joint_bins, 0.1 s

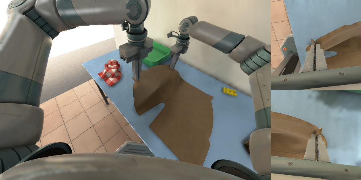R joints 90 33 -84 81 89 -97 3, 698 -219 110, -1 -1 -100, 71 -70 0, 4. L joints 105 22 -82 117 108 -94 143, 458 28 219, -1 -1 -100, 71 -70 0, 3. Torso joints 615. Base. Head 5 52. Camera 131 6 533, 61 5 -79, 9 -100 0

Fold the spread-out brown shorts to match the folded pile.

128 128 128 128 128 128 128 4 128 127 128 128 128 127 129 1 128 128 128 128 128 128
